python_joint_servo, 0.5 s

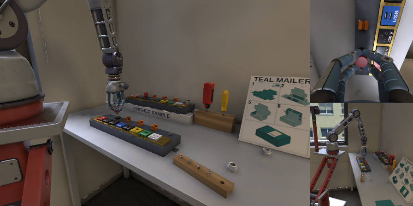R joints 42 43 120 0 16 -166, 569 -317 94, 1 -1 -100, -55 83 -1, 0, tips 19 -5 145, 18 8 145, -18 8 145, -18 -8 145. Torso joints 513. Camera -221 -188 324, 88 -39 -25, -41 -91 -1
arm.servo_j([0.742, 0.757, 2.092, -0.004, 0.283, -2.894])
arm.gripper.move(0.000)
arm.move_thumb(0.019, -0.005, 0.145)
arm.move_index(0.018, 0.008, 0.145)
arm.move_middle(-0.018, 0.008, 0.145)
arm.move_ring(-0.018, -0.008, 0.145)
torso.move(0.513)

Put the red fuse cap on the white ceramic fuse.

arm.servo_j([0.745, 0.779, 2.089, -0.004, 0.264, -2.897])
arm.move_thumb(0.018, 0.001, 0.142)
arm.move_index(0.018, -0.002, 0.141)
arm.move_middle(-0.018, -0.002, 0.141)
arm.move_ring(-0.018, 0.002, 0.141)
